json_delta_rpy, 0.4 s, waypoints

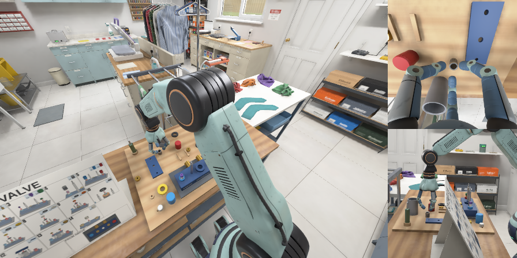R 511 86 69, -1 -1 -100, 50 86 -1, 31, tips 0 -23 146, 20 12 146, -21 12 146. Base. Camera 43 165 634, 60 -39 -69, -55 -84 0

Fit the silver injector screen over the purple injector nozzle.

{"arm": {"position": {"x": 3.9, "y": 2.3, "z": -6.0}, "rotation": {"roll": 0.1, "pitch": -0.2, "yaw": 0.0}, "thumb": {"thumb_x": 0.0, "thumb_y": -0.1, "thumb_z": 0.0}, "index": {"index_x": -0.9, "index_y": -0.7, "index_z": -0.1}, "middle": {"middle_x": 0.0, "middle_y": 0.1, "middle_z": 0.0}}, "base": {"forward": 0.2, "left": -0.2, "turn_left": 0.0}}
